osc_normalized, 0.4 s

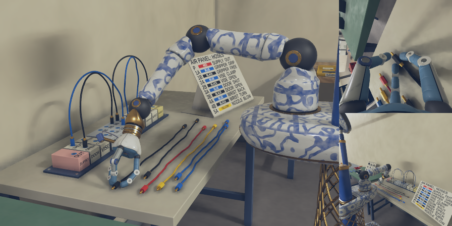R 565 301 19, 7 70 -71, -8 -70 -71, 23, tips 0 -20 146, 17 9 146, -17 9 146. Base. Camera 110 1279 530, 27 -92 -27, -96 -27 -3

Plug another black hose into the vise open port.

[0.001, -0.001, -0.036, 0.000, 0.000, 0.000, 0.70, 0.000, 0.020, -0.002, -0.012, 0.000, 0.004, 0.017, -0.008, 0.006, 0.000, 0.000, 0.000]
